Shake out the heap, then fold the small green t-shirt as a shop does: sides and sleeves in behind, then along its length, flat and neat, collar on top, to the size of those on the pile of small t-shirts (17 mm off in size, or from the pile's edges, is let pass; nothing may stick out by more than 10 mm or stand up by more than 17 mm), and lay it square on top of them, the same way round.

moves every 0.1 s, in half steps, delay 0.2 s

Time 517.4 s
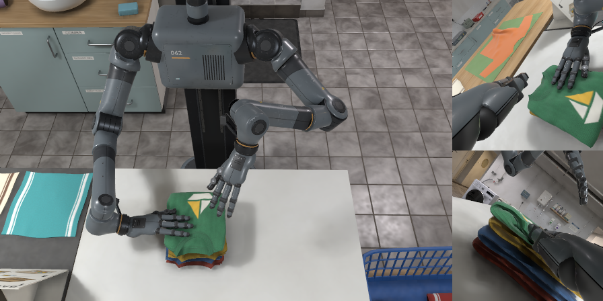C553 R443815407549587499587451499029t558603574i533643596m506654601r478644598e389778491 L497764421507599512548486587029t558397574i533357597m506347601r478356597e573755481

R498506499i500500501m500501498r500504492
Ri500498504r499505491
Ri500497505m500501498r500503494
Rt501500500i500498504m500501497r500498503
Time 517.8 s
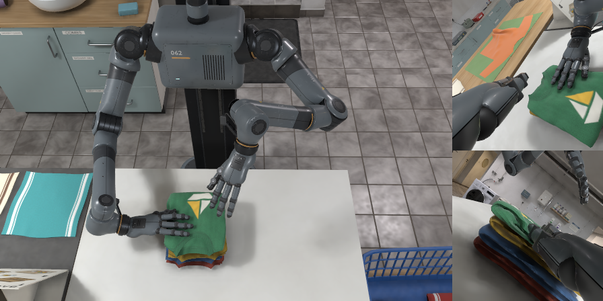C553 R442816407549587499587451499030t558603574i534644592m506654601r478647593e389778491 L497764421507599512548486587029t558397574i533357597m506347601r478356597e573755481

Ri500499502m500501496r500497505
hold
Rm500501496r500497504
Rm500499500
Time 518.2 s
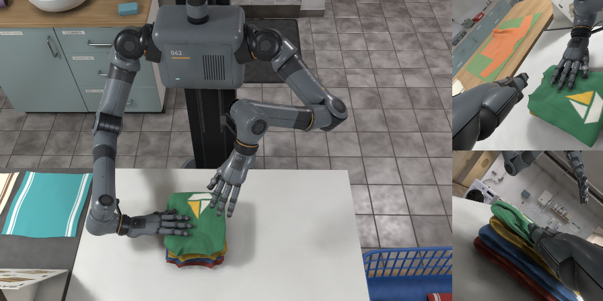C553 R442816407549587500587451499029t558603574i533643596m506654600r478647593e389778491 L497764421507599512548486587029t558397574i533357597m506347601r478356597e573755481

Rm500498504
Rm500498504
Rm500497504
Rm500499501r500499501
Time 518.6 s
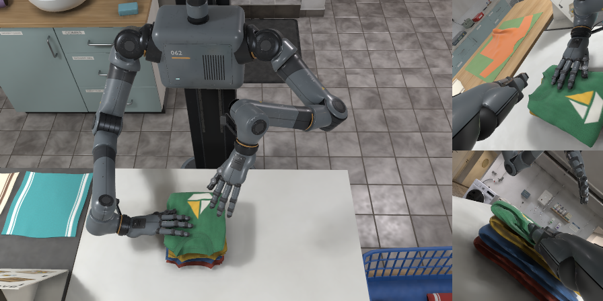C553 R442816407549587500587451499028t558603574i533643596m506654599r478645596e389778491 L497764421507599512548486587029t558397574i533357597m506347601r478356597e573755481

Rm500500501
hold
R500496500r500500501
R500484500
R499474502m500499501
